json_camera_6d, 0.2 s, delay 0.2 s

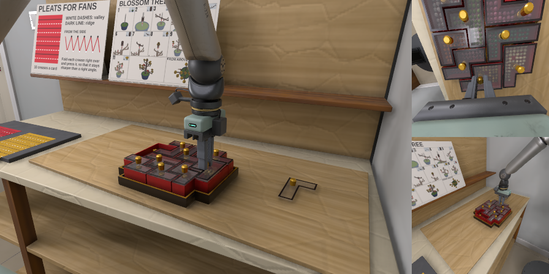R -1 60 638, -1 94 33, 49 -29 82, 13. Base. Camera 346, 1 -94 -33
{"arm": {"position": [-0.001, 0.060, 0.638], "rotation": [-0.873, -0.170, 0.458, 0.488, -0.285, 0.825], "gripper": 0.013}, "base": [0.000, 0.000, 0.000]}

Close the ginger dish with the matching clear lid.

{"arm": {"position": [0.000, 0.065, 0.639], "rotation": [-0.873, -0.170, 0.458, 0.488, -0.285, 0.825], "gripper": 0.000}, "base": [0.000, 0.000, 0.000]}
